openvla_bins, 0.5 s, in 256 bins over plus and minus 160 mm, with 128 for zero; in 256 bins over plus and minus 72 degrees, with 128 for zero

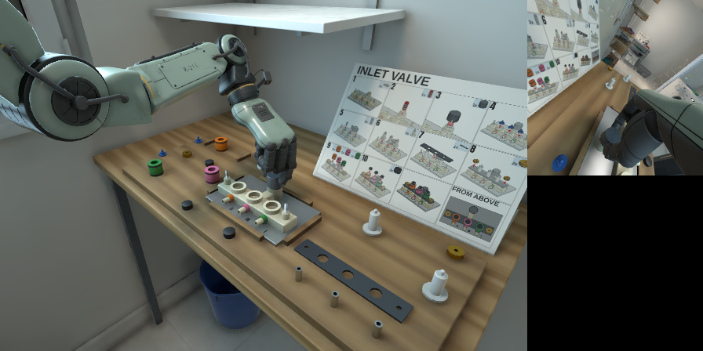R 24 -3 705, 3 86 52, 65 38 -66, 16, tips 20 31 149, 21 79 150, 8 54 75, -14 52 67. Base. Camera 448, -2 -86 -52

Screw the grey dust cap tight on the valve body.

129 128 128 127 110 117 41 127 119 130 127 139 131 128 128 128 128 128 128 128 128 128
